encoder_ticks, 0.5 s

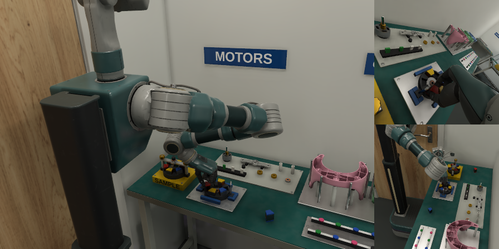R joints 68 32 -115 125 43 -111 167, 350 -123 50, 3 -1 -100, 43 -90 2, 6, tips 15 32 124, 16 61 125, 7 45 63, -10 42 56, -22 42 51. Torso joints 769. Base. Camera -541 -541 737, 80 44 -41, 46 -89 -7
2824,2414,743,3468,2534,789,3948,6,15,32,124,16,61,125,7,45,63,-10,42,56,-22,42,51,769,0,0,2048

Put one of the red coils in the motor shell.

2812,2411,736,3452,2519,800,3946,0,17,48,119,18,45,120,7,45,64,-11,43,56,-22,42,51,769,0,0,2048
